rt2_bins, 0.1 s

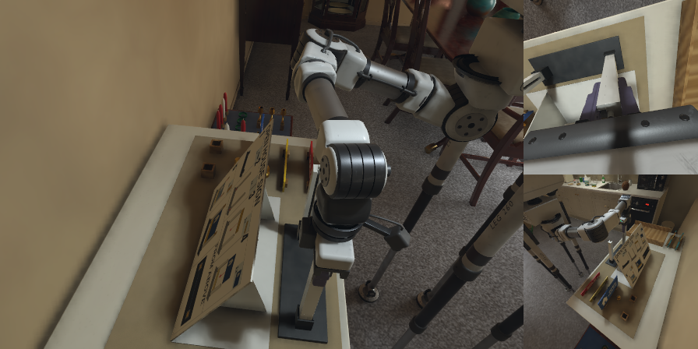R 559 378 218, 0 0 -100, 1 100 0, 24. Base. Camera 654 683 698, 3 -74 -67, -99 -9 5

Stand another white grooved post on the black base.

0 128 128 125 128 128 128 255 128 128 128
